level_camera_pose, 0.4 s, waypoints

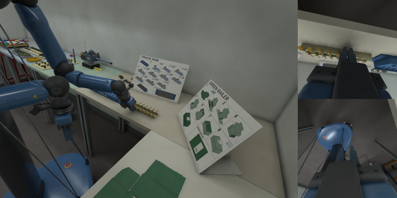R -292 459 453, 0 100 0, 44 0 -90, 18. L -59 522 785, 30 85 44, -83 0 56, 8. Base. Camera 547, 5 49 87, 100 -9 0
R427615363500600500544500410018 L485630446530585544417500556008 B500500500

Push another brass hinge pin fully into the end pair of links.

L484623447530585544417500556000
